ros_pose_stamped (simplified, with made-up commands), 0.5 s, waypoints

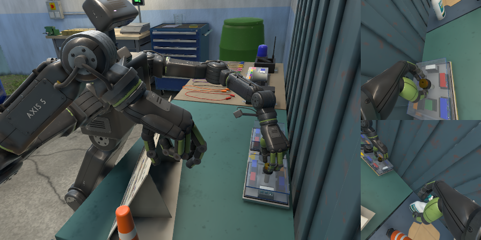R 403 -419 383, 0 0 -100, 97 26 0, 46, tips 15 16 124, 24 77 126, 6 77 125, -10 40 66, -21 39 59. L 594 -18 97, 1 0 -100, -50 86 0, 31, tips 14 -23 124, 24 -70 125, 6 -69 125, -10 -42 57, -22 -41 51. Base. Camera 543 -759 660, -30 83 -48, 95 31 -5
right_pose: {position: {x: 0.4032, y: -0.4190, z: 0.3827}, orientation: {x: 0.608, y: 0.794, z: 0.000, w: 0.001}}
right_gripper: {position: 0.0459}
right_thumb: {thumb_x: 0.0150, thumb_y: 0.0164, thumb_z: 0.1243}
right_index: {index_x: 0.0235, index_y: 0.0772, index_z: 0.1256}
right_middle: {middle_x: 0.0059, middle_y: 0.0773, middle_z: 0.1252}
right_ring: {ring_x: -0.0100, ring_y: 0.0400, ring_z: 0.0661}
right_little: {little_x: -0.0210, little_y: 0.0390, little_z: 0.0594}
left_pose: {position: {x: 0.5938, y: -0.0180, z: 0.0975}, orientation: {x: -0.260, y: 0.965, z: 0.001, w: 0.003}}
left_gripper: {position: 0.0313}
left_thumb: {thumb_x: 0.0145, thumb_y: -0.0233, thumb_z: 0.1243}
left_index: {index_x: 0.0239, index_y: -0.0700, index_z: 0.1254}
left_middle: {middle_x: 0.0058, middle_y: -0.0693, middle_z: 0.1249}
left_ring: {ring_x: -0.0104, ring_y: -0.0423, ring_z: 0.0568}
left_little: {little_x: -0.0220, little_y: -0.0411, little_z: 0.0511}
base: {forward: 0.0000, left: 0.0000, turn_left: 0.000}

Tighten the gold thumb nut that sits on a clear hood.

right_pose: {position: {x: 0.4036, y: -0.4200, z: 0.3824}, orientation: {x: 0.612, y: 0.791, z: -0.002, w: 0.001}}
right_gripper: {position: 0.0467}
right_thumb: {thumb_x: 0.0151, thumb_y: 0.0156, thumb_z: 0.1243}
right_index: {index_x: 0.0236, index_y: 0.0773, index_z: 0.1256}
right_middle: {middle_x: 0.0067, middle_y: 0.0782, middle_z: 0.1253}
right_ring: {ring_x: -0.0101, ring_y: 0.0403, ring_z: 0.0658}
right_little: {little_x: -0.0207, little_y: 0.0390, little_z: 0.0596}
left_pose: {position: {x: 0.5944, y: -0.0199, z: 0.0955}, orientation: {x: -0.609, y: 0.793, z: 0.001, w: -0.002}}
left_gripper: {position: 0.0316}
left_thumb: {thumb_x: 0.0145, thumb_y: -0.0235, thumb_z: 0.1243}
left_index: {index_x: 0.0238, index_y: -0.0705, index_z: 0.1254}
left_middle: {middle_x: 0.0058, middle_y: -0.0705, middle_z: 0.1249}
left_ring: {ring_x: -0.0104, ring_y: -0.0402, ring_z: 0.0653}
left_little: {little_x: -0.0208, little_y: -0.0394, little_z: 0.0593}
base: {forward: 0.0001, left: 0.0001, turn_left: 0.000}
